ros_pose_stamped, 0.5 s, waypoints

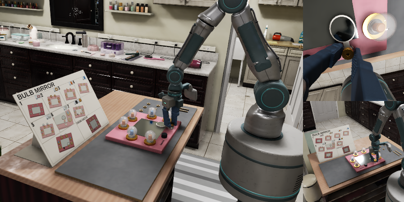R 383 178 60, 0 -7 -100, -8 -99 7, 25. Base. Camera -321 1061 609, 65 -67 -37, -70 -71 6
pose: {position: {x: 0.3829, y: 0.1780, z: 0.0604}, orientation: {x: 0.998, y: -0.042, z: 0.001, w: 0.037}}
gripper: {position: 0.0249}
base: {forward: 0.0000, left: 0.0000, turn_left: 0.000}

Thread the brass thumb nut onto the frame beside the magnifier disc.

pose: {position: {x: 0.3724, y: 0.1868, z: 0.0589}, orientation: {x: 0.818, y: -0.575, z: -0.021, w: 0.028}}
gripper: {position: 0.0152}
base: {forward: 0.0001, left: 0.0001, turn_left: 0.000}
